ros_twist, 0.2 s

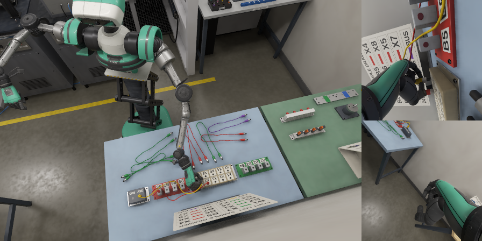R 385 -505 1081, 7 -6 -100, 77 64 1, 14, tips 17 26 106, 17 67 108, 6 43 74, -10 40 66, -21 39 59. L 604 591 907, 13 88 -46, -99 9 -11, 2, tips 15 -34 106, 19 -57 109, 7 -45 62, -10 -44 56, -22 -41 51. Base. Camera 801 542 2021, -46 -12 -88, -20 98 -3

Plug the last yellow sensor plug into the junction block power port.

right_twist: {linear: {x: 0.000, y: 0.000, z: 0.000}, angular: {x: 0.00, y: 0.00, z: 0.00}}
right_gripper: {position: 0.014}
right_thumb: {thumb_x: 0.000, thumb_y: 0.000, thumb_z: 0.000}
right_index: {index_x: 0.000, index_y: 0.000, index_z: 0.000}
right_middle: {middle_x: 0.000, middle_y: 0.000, middle_z: 0.000}
right_ring: {ring_x: 0.000, ring_y: 0.000, ring_z: 0.000}
right_little: {little_x: 0.000, little_y: 0.000, little_z: 0.000}
left_twist: {linear: {x: 0.000, y: -0.002, z: 0.005}, angular: {x: 0.00, y: 0.00, z: 0.00}}
left_gripper: {position: 0.000}
left_thumb: {thumb_x: -0.003, thumb_y: 0.026, thumb_z: 0.016}
left_index: {index_x: -0.005, index_y: -0.026, index_z: 0.016}
left_middle: {middle_x: 0.000, middle_y: 0.000, middle_z: 0.000}
left_ring: {ring_x: 0.000, ring_y: 0.000, ring_z: 0.000}
left_little: {little_x: 0.000, little_y: 0.000, little_z: 0.000}
cmd_vel: {linear: {x: 0.000, y: 0.000}, angular: {z: 0.00}}
